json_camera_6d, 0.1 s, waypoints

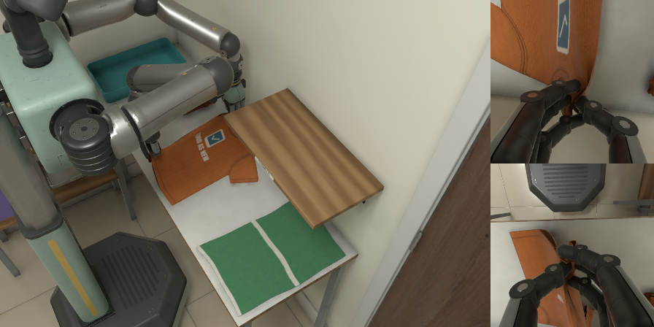R -311 -40 1617, 0 62 78, -57 -65 51, 0, tips 0 -9 144, 23 -8 141, 0 9 148, -23 -4 144. L -46 -183 1738, -1 63 78, -58 -64 51, 2, tips 0 12 144, 23 1 145, 0 -8 148, -23 13 140. Base. Camera 2130, 1 -62 -78
{"right": {"position": [-0.311, -0.040, 1.617], "rotation": [-0.825, 0.442, -0.353, -0.566, -0.648, 0.510], "gripper": 0.000, "thumb": [0.000, -0.009, 0.144], "index": [0.023, -0.008, 0.141], "middle": [0.000, 0.009, 0.148], "ring": [-0.023, -0.004, 0.144]}, "left": {"position": [-0.046, -0.183, 1.738], "rotation": [-0.816, 0.446, -0.367, -0.578, -0.637, 0.511], "gripper": 0.002, "thumb": [0.000, 0.012, 0.144], "index": [0.023, 0.001, 0.145], "middle": [0.000, -0.008, 0.148], "ring": [-0.023, 0.013, 0.140]}, "base": [0.000, 0.000, 0.000]}

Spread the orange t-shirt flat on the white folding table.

{"right": {"position": [-0.307, -0.049, 1.597], "rotation": [-0.834, 0.431, -0.345, -0.552, -0.653, 0.519], "gripper": 0.000, "thumb": [0.000, 0.013, 0.131], "index": [0.023, -0.008, 0.141], "middle": [0.000, -0.010, 0.139], "ring": [-0.023, -0.011, 0.139]}, "left": {"position": [-0.049, -0.202, 1.725], "rotation": [-0.825, 0.437, -0.358, -0.565, -0.643, 0.518], "gripper": 0.000, "thumb": [0.000, -0.012, 0.131], "index": [0.023, 0.011, 0.140], "middle": [0.000, 0.012, 0.139], "ring": [-0.023, 0.013, 0.140]}, "base": [0.000, 0.001, 0.001]}
